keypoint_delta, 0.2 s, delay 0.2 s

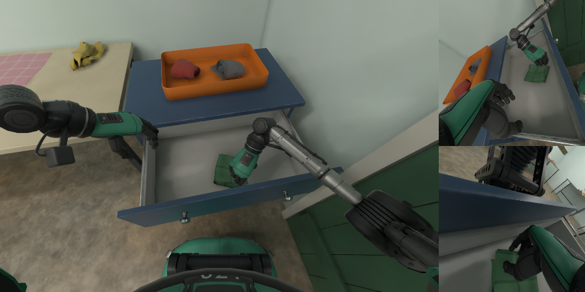R 91 572 233, 2 100 2, -59 3 -80, 12, tips 15 27 124, 15 66 126, 6 43 74, -10 40 66, -22 39 60. L -207 366 229, -1 100 -1, -79 -1 -61, 46, tips 15 -16 124, 21 -77 125, 4 -77 126, -13 -78 122, -28 -80 109. Base. Head 0 45. Camera 1216, 0 83 55, 100 0 0

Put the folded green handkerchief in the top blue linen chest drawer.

R494499507514500508487501490t500489500i500512500m500500500r500500500l500500500 L500500500497500497504500502t500500500i500500500m500500500r500500500l500500500 B500500500
